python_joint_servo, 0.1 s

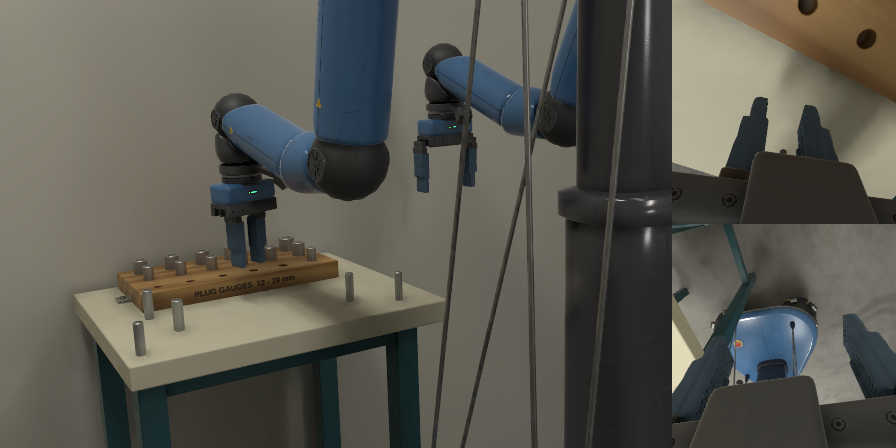R joints -4 17 96 0 -113 4, 526 -183 140, 0 0 -100, 0 -100 0, 94. L joints 6 3 102 1 -105 12, 450 250 74, 0 -1 -100, 31 -95 1, 28. Torso joints 807. Base. Camera -715 649 358, 89 -42 -19, -44 -90 -5
right.servo_j([-0.074, 0.291, 1.677, 0.001, -1.969, 0.074])
right.gripper.move(0.094)
left.servo_j([0.099, 0.048, 1.785, 0.010, -1.829, 0.214])
left.gripper.move(0.028)
torso.move(0.807)
base.move(0.000, 0.000, 0.000)

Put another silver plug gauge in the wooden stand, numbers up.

left.servo_j([0.223, 0.005, 1.833, 0.002, -1.839, 0.053])
